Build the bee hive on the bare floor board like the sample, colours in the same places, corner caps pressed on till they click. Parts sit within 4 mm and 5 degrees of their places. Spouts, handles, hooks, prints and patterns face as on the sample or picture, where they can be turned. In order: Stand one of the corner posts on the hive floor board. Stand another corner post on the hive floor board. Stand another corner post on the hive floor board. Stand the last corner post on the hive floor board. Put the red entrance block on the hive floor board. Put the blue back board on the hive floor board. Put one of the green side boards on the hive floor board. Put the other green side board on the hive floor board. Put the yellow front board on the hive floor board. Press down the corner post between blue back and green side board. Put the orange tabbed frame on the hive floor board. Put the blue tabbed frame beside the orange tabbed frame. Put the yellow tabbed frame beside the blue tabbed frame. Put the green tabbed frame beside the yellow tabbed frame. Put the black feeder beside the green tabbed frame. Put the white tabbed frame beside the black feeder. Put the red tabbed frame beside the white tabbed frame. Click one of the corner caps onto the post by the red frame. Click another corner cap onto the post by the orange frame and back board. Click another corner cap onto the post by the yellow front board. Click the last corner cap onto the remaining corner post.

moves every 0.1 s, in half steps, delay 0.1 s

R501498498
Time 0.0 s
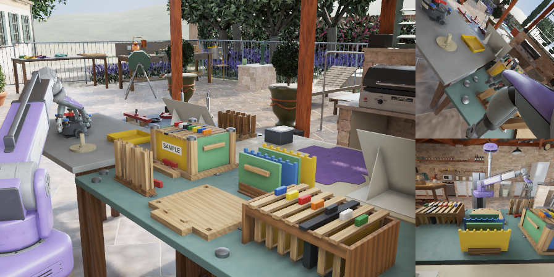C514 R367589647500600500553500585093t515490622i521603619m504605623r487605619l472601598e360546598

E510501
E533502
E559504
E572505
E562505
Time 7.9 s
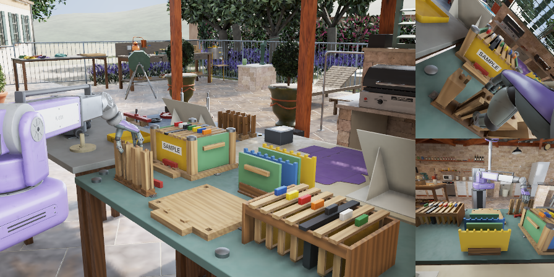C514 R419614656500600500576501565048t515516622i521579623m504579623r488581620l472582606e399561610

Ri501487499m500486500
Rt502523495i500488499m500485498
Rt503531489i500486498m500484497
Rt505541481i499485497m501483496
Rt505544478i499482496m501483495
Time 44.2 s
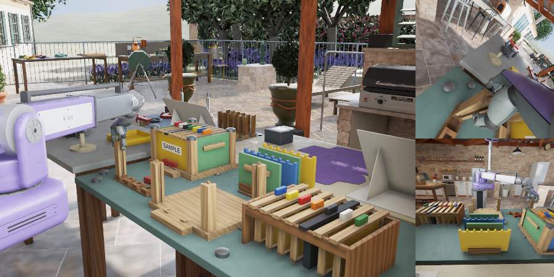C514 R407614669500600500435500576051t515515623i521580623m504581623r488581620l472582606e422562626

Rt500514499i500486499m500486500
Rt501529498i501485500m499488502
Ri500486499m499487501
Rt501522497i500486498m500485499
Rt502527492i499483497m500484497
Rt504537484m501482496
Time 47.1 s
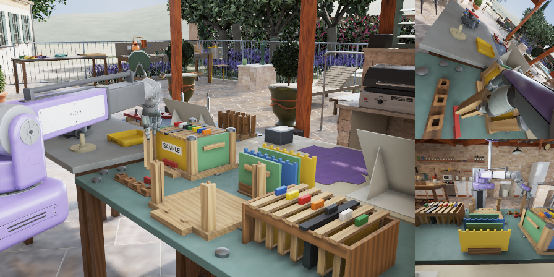C514 R441600655500600500489500599020t515536625i521571624m503570628r488581620l472582606e438550606

R587508462502544499500
R587508462500542500500
R587506462499542498500
R588506464499542498500
R585506463501544497500
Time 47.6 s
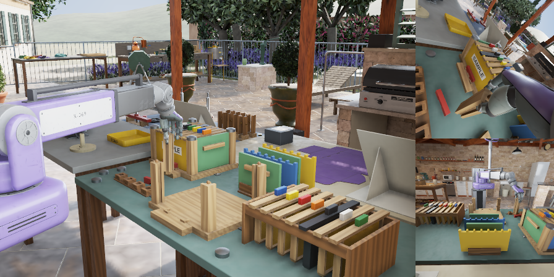C514 R463602647500600500525500597020t515536625i521571624m503570628r488581620l472582606e447551597

R585506463499544498500
R587506462499544498500
R586506465500542500500
R584506464502540499500
R574504468499538498500
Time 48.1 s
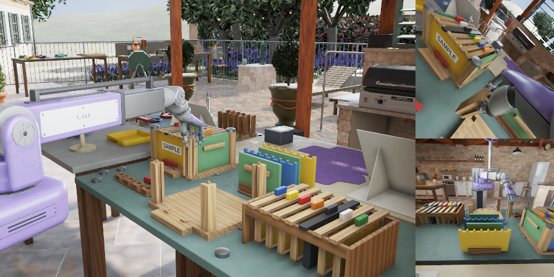C514 R484604639499600500558500581020t515536625i521571624m503570628r488581620l472582606e457553592

R563504472499532498500
R550504478499526498500
R534502483499518498500
R523500488499512498500
R512498493
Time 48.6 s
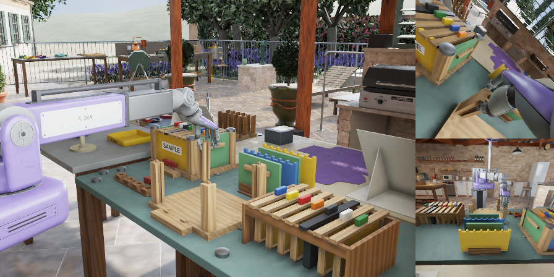C514 R496606633500600500575500566020t515536625i521571624m503570628r488581620l472582606e464554591

R505498497500502500500
hold
hold
hold
R498508497499498498500
R498518497499496498500
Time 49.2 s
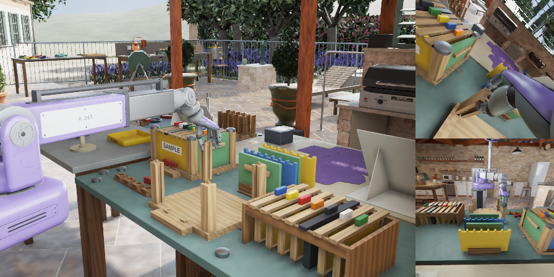C514 R498606633500600499576500565020t515536625i521571624m503570628r488581620l472582606e465555591

R499524498
R499522498
R501522497
R501522497
R501524497
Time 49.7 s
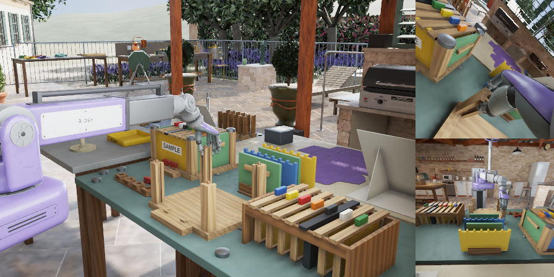C514 R497611633501600499575500566020t515536625i521571624m503570628r488581620l472582606e465559591

R499528498
R499528498
R499528498
R501524497
hold
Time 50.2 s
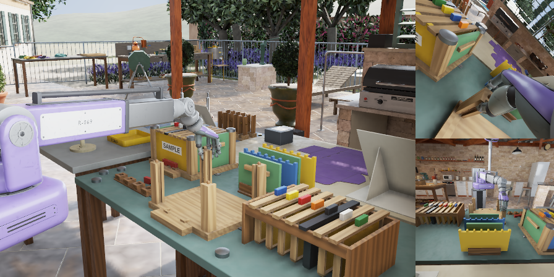C514 R497614633501600500575499566020t514536625i521571624m503570628r488581620l472582606e465562591

hold
Rt499495500i500497500m500499500
Rt500474500i500513500m500511500
Rt503471497i500516499m500513498
Rt507477496i499512499
Rt503493497i500502500m501503498
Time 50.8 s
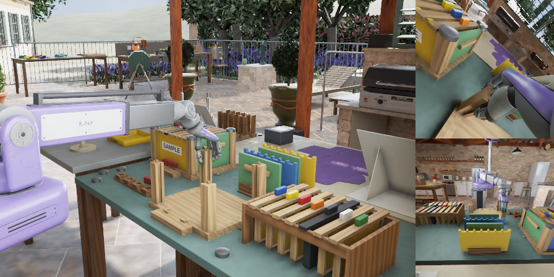C514 R497617633501600499575500566047t515518625i522581624m503579627r488581620l472582606e465564591

Rt498501499i500496500m501498498
Rt496503500i500496500m501497498
Rt497503500i500497500m500498498
hold
Rt499502500m500500499
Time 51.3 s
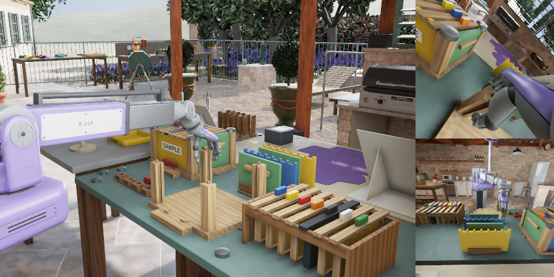C514 R497617633501600499575500566052t515513622i521580623m504580623r488581620l472582606e465564591

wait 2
R499488498t500503500i500502500m500496500r500496500l500497501
R499474498t500504500i500501500
R501454497t500504500m500497500
R501442497i500497500
R501438497t500499500i500504500
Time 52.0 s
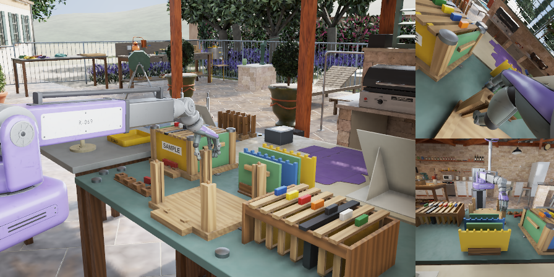C514 R497613633501600499575500566046t515518622i521581623m504576623r488577620l472579607e465561591

R499444498t500505499i500501500m500498500
R502456499t500500499i500504500m501500500
R501472497t500501500i500498500m500501500
R501484497t500498501i500495500m500501500
Rt500503500i500503500m500499500
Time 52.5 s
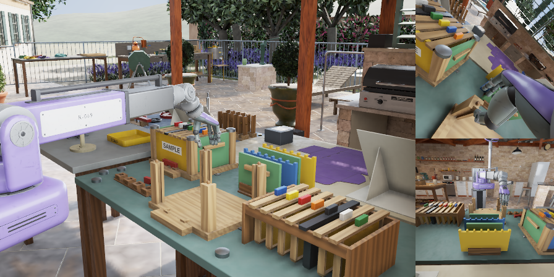C514 R497601633501600499575500566045t515520621i521583623m504576623r488577620l472579607e465551591

Rt501513497i499500500m500496499
Rt500499500i500503500m500500499
Ri500497500m500501500
Ri500494499 B498501496
B493505483
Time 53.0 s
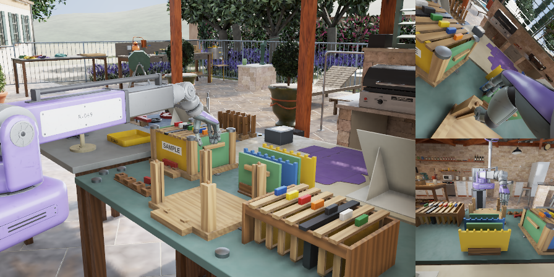C514 R497601633501600499575500566042t515522622i521583624m504575622r488577620l472579607e465550591

Rt500507499i500504500m500498500 B485510465
Rt500499500i500499500m500501500 B478514448
Rt500499500m500501500 B474517438
B473519434
B475518438
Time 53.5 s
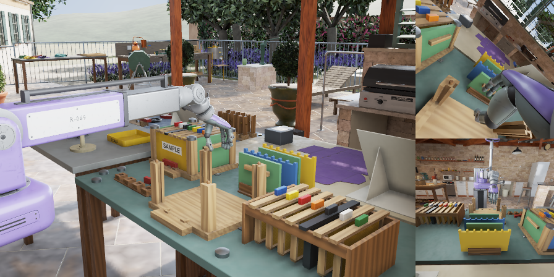C514 R511601611501600499583500555042t515520622i521578623m504576623r488577620l472579607e473550574

B478515447
B484511461
B491505479
hold
hold
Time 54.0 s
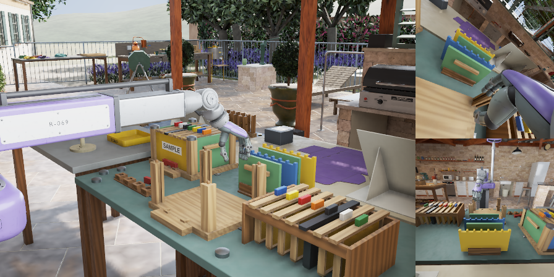C514 R522600583500600499591500541042t515519622i521576623m504577623r488577620l472579607e479550553

hold
hold
R492490503
R482486511500498500500
R464492530500494500500
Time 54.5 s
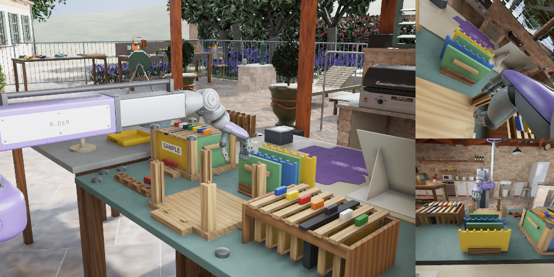C514 R522601583500600499591500541042t515519622i521576623m504577623r488577620l472579607e479550553

R444506547500490500500
R425522562500488500500
R417530569502488501500
R413536573502488501500
R412536575502486501500
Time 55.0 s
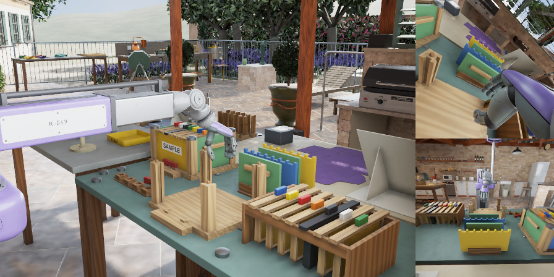C514 R508603595501600499588500548042t515519622i521576623m504577623r488577620l472579607e468552561

R411538576502486501500
R413536573502486501500
R415536575503488500500
R412538575502488501500
R412536575502486501500
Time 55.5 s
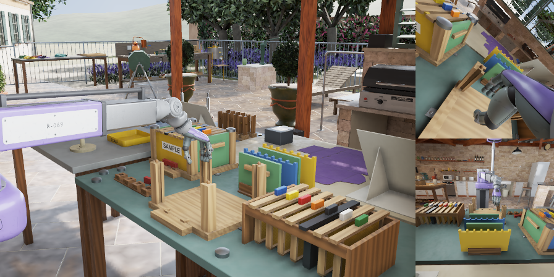C514 R487613614500600499582500557042t515519622i521576623m504577623r488577620l472579607e452561575

R413536573500486500500
R413536573500486500500
R413536573502486501500
R416536573502486501500
R416536573502488501500
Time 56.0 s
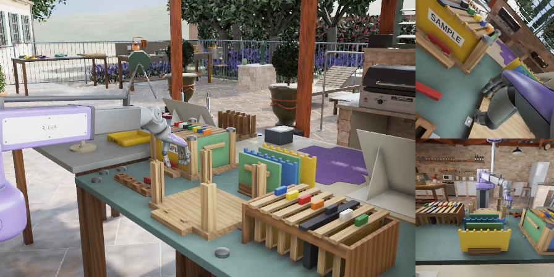C514 R466622633501600499575500566042t515519622i521576623m504577623r488577620l472579607e436569590

R419534570502488501500
R425532562502488501500
R439530550502490501500
R452524541502492501500
R468518525502494501500
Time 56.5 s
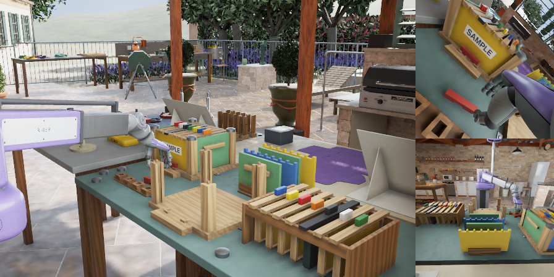C514 R447631649500600499568500573042t515519622i521576623m504577623r488577620l472579607e422576603

R480514514
R492508503
hold
hold
hold
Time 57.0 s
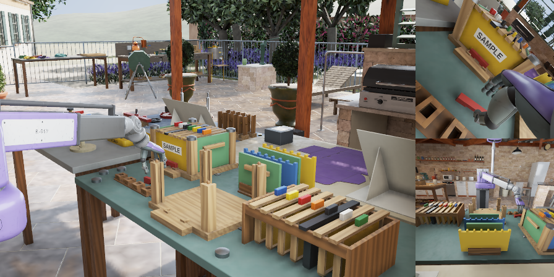C514 R443635653500600500566500575042t515519622i521576623m504577623r488577620l472579607e419580607

hold
hold
hold
R503498497
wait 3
R501506498501498498500
R501518498
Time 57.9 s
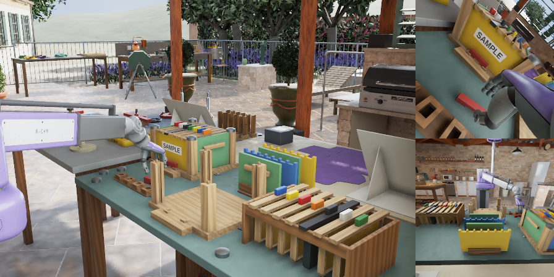C514 R443635653500600500566500575042t515519622i521576623m504577623r488577620l472579607e419580606

R503532497
R501542496500498500500
R500540497
R500534497
R500524497
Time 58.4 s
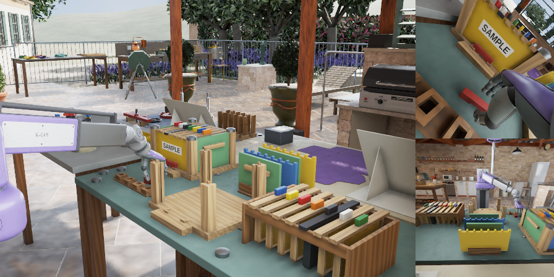C514 R443644653500600500565500576042t515519622i521576623m504577623r488577620l472579607e420587606

R500518497
hold
hold
hold
Rt500507500i500496500m500494500
Rt499513500i501496500m499496501
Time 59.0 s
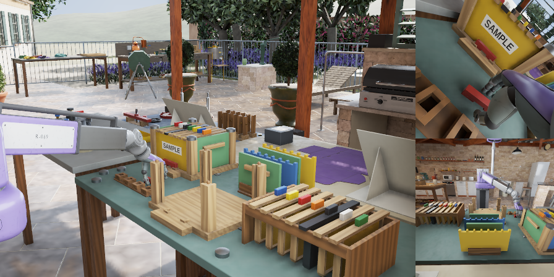C514 R443647653500600500565500576042t515519622i521576623m504576623r488577620l472579607e420590606

Rt499513500i501496500m499496501
Rt500513500i501496500m500496501
Ri500496500m500496501
Rt501505500i500496500m500496501
Ri500496500m500495500
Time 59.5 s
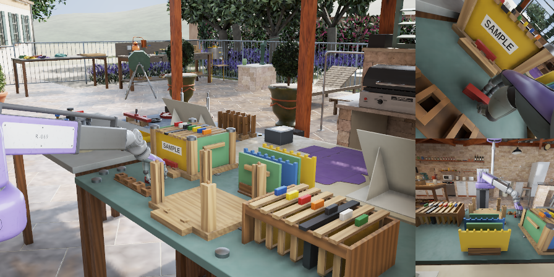C514 R443647653500600500565500576018t515537622i522569623m504569624r488577620l472579607e420590606

Ri500496500m500494500
Ri500496500m500493499
Rt500501499i500496500m500493499
Rt500503498i499496499m501492498
Ri499495499
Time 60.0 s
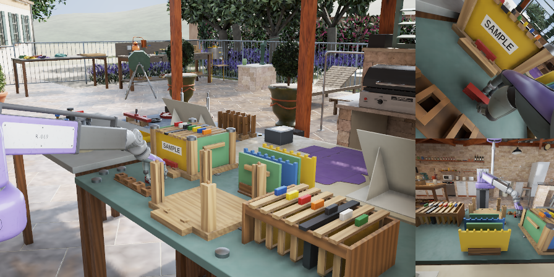C514 R443647653500600500565500576013t515535622i522565623m503563625r488577620l472579607e420590606

Rt499506497i499495499
R501492498t499509497
R501480498t499511496i500497499
R501456496
R502432494500502500500
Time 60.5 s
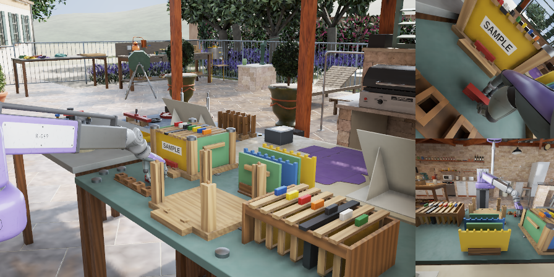C514 R443645653500600500565500576012t515535622i521563623m504561625r488577620l472579607e420589606

R517424477500504500500
R541436449500504500500
R564458423500504500500
R575478409500504500500
R579490407500504500500
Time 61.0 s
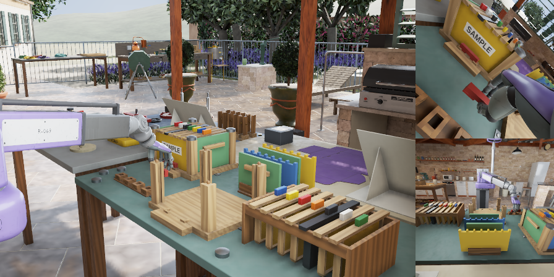C514 R452631643500600500567500574012t515536621i521564622m504562625r488577620l472579607e425577599

R581494406500504500500
R581496406500504500500
R579496405500504500500
R578496406500504500500
R579496405500506500500
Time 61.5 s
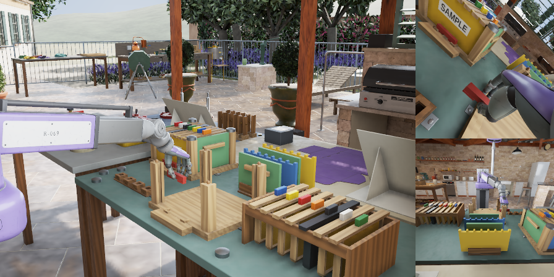C514 R471631621500600501569500572012t515536621i521564622m504562625r488577620l472579607e440576579

R576496402
R572496398498504499500
R558494392498504499500
R541494385498506499500
R508496386500506500500
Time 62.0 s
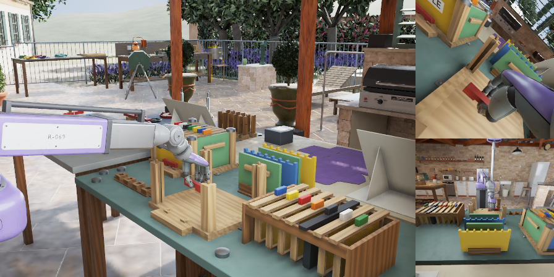C514 R488630596500600500572500569012t515536621i521564622m504562625r488577620l472579607e454575558

R475496388500506500500
R446500401
R433506416498504499500
R437518435
R451528453499504502500
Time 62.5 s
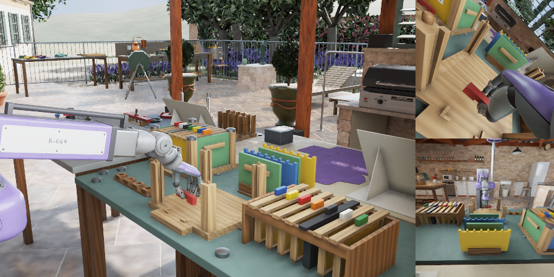C514 R480631573501600501575499566012t515536621i521564622m504562625r488577620l472579607e445575536

R469534468
R485530484499502502500
R495520493
hold
hold
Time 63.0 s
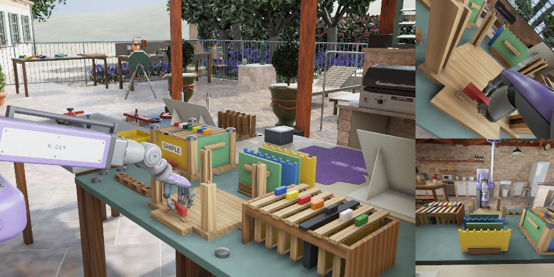C514 R474638567500600500576500565012t515536621i521564622m504562625r488577620l472579607e438580530

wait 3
R498500499500498497500
R498500499497498495500
R500500497495496493500
R501500498495496493500
R501500498495494493500
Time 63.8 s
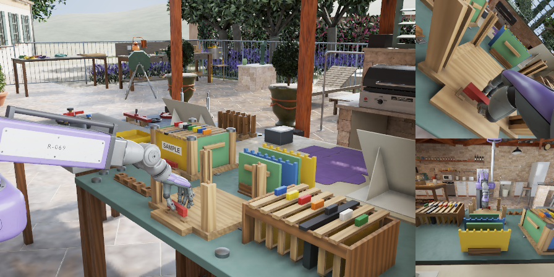C514 R474638567503600498575499566012t515536621i521564622m504562625r488577620l472579607e437580530

R500500500495494493500
R501498498495494493500
R500500497497496492500
R500504497497496492500
R498508499497496495500
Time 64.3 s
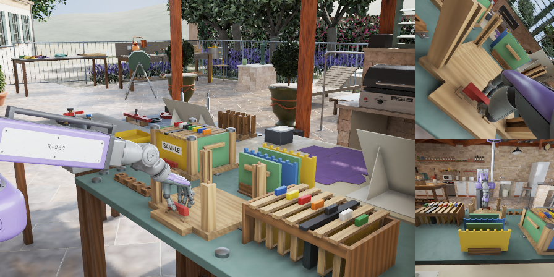C514 R475638567509599495572497570012t515536621i521564622m504562625r488577620l472579607e436581531

R499508502
R499506502500500500500
R497504500502500501500
R498504499503500503500
R498502499505500504500
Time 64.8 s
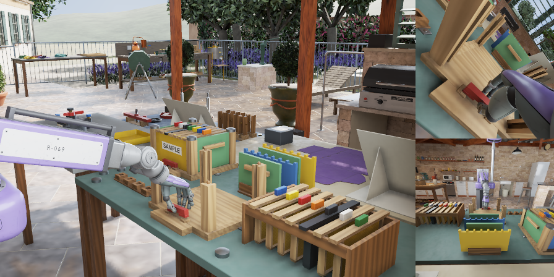C514 R474640568511599493571497571012t515536621i521564622m504562625r488577620l472579607e435582531

R500502497505500504500
R501502496505500504500
R501504496505500504500
R503504497505500504500
R500504497505500504500
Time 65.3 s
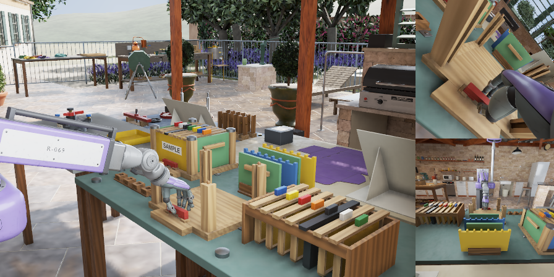C514 R474641567508600497571497571012t514536621i521564622m504562625r488577620l472579607e436583530

R500504497505500504500
R500502497505500504500
hold
R501500498
hold
